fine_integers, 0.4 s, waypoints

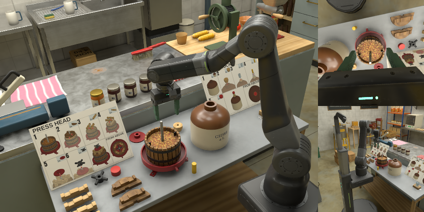R 458 276 1112, -1 0 -100, 2 100 0, 76. Base. Camera -474 692 1828, 77 -32 -55, -42 -90 -7
45779,27566,111167,-361,-31333,11,7600,0,0,0

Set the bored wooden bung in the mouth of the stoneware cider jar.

56861,20499,104774,-778,-31335,47,7600,-11,18,0
